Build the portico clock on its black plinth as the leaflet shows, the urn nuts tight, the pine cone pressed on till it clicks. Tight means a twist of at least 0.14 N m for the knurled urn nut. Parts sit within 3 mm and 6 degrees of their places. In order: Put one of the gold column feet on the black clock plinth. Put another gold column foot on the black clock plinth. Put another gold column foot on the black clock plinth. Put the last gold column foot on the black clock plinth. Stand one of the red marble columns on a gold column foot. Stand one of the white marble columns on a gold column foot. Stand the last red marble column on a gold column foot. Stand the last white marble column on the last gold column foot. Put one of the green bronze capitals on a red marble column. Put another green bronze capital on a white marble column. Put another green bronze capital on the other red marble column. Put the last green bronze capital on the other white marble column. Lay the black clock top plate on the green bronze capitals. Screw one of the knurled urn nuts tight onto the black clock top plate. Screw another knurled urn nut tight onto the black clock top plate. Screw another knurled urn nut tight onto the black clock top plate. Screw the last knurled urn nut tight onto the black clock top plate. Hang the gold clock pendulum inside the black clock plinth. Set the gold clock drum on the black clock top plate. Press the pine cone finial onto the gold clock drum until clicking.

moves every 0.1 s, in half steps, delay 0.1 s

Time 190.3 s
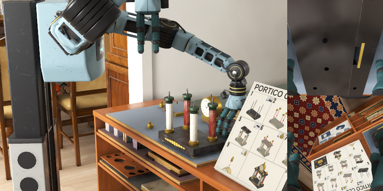C515 R501547555500600500502500600112t519434631i519566631m481566631r481434631e470521491 L582643665500600500588500548112t518575626i519425626m481425625r481575625e518556691

Lt500488504m500511505
Lt500490502i500510503m500510503r500490503
Lt500497501i500508501m500508501r500491501
Lt500491503i500512504m500512504r500488504
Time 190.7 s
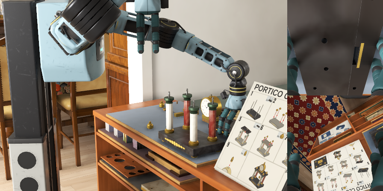C515 R501546555500600500502500600112t519434631i519566631m481566631r481434631e470521491 L582643665500600500588500548112t518564630i519435630m481435630r481565630e518556691

Lt500476504i500535505m500535505r500466505
Lt500460502i500556500m500556500r500444500
Lt500456501i500564496m500564496r500436496
hold
L497496501t500459501i500562497m500562497r500440496
L497484501t500461501i500560497m500560497r500442496
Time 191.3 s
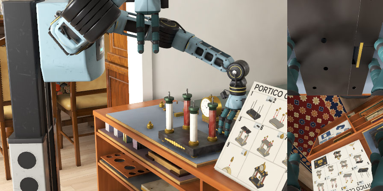C515 R501546555500600500502500600112t519434631i519566631m481566631r481434631e470521491 L582643665501600500588499548109t518561631i519436631m481437631r481562631e518556692

L496468500t500461502i500559498m500559498r500443497
L490448497
L481430492t500463502i500558499m500557499r500445498
L473414488i500557499r500446498
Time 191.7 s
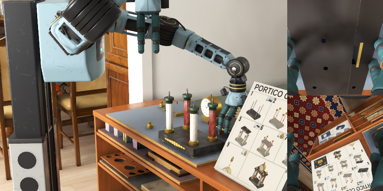C515 R501547555500600500502500600112t519434631i519566631m481566631r481434631e470521491 L582637664501600500588499548109t518561631i519436631m481436631r481562631e517551696

L464404483e494442540
L457398479499500502500
L451396478m500556499r500447499
L447398476
